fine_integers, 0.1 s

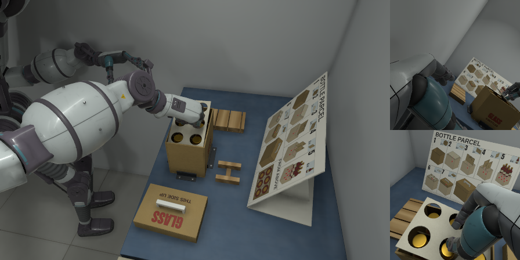R 611 -333 180, 13 39 -91, 91 -40 -5, 6, tips 22 39 153, 24 76 154, 9 55 79. L 407 46 144, 29 -91 -28, -94 -23 -24, 119, tips 21 13 152, 30 -130 154, 6 -130 154. Camera 528 -943 776, 11 69 -72, 98 -20 -3
61128,-33273,18050,-23820,-15393,-4726,612,2152,3909,15256,2374,7623,15443,873,5499,7935,40653,4571,14447,15566,-14641,13981,11900,2136,1349,15194,2995,-12956,15361,579,-13007,15449

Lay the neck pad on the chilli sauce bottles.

61149,-33266,18030,-23823,-15393,-4723,474,2152,3905,15256,2377,7574,15444,873,5595,7888,40683,4569,14441,15568,-14639,13980,11900,2134,1348,15195,2995,-12955,15362,579,-13005,15449
